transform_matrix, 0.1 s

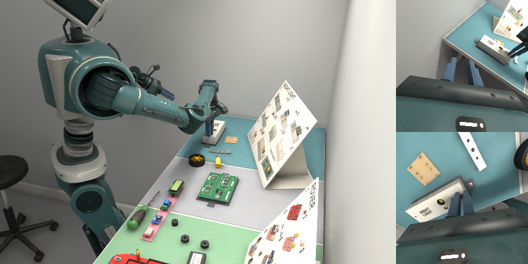R 515 16 54, 0 0 -100, -87 -50 0, 8. L 457 295 139, 77 -29 -57, -34 -94 2, 27. Base. Camera -122 -1173 732, 39 80 -45, 90 -44 -1
right matrix: 0.498 -0.867 0.001 0.515 -0.867 -0.498 0.000 0.016 0.000 -0.001 -1.000 0.054; gripper: 0.008
left matrix: 0.542 -0.337 0.770 0.457 -0.177 -0.941 -0.288 0.295 0.822 0.020 -0.569 0.139; gripper: 0.027
base: 0.000 0.000 0.000

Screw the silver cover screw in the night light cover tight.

right matrix: 0.024 -1.000 0.001 0.517 -1.000 -0.024 0.000 0.016 0.000 -0.001 -1.000 0.054; gripper: 0.000
left matrix: 0.542 -0.337 0.770 0.457 -0.177 -0.941 -0.288 0.295 0.822 0.020 -0.570 0.139
